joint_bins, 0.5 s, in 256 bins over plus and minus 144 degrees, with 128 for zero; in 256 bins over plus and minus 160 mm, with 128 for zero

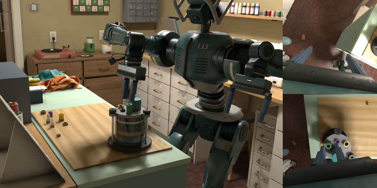R joints 106 9 -96 78 -81 88 -109, 500 13 214, 13 -2 -99, -4 -100 1, 31. L joints 130 97 -108 127 -91 92 -150, 359 407 220, 34 0 -94, -1 -100 0, 110. Torso joints 354. Base. Camera 1332 928 575, -67 -69 -27, -72 70 2

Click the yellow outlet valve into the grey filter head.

127 140 127 135 127 128 125 78 128 128 128 128 128 128 128 255 128 128 128 128
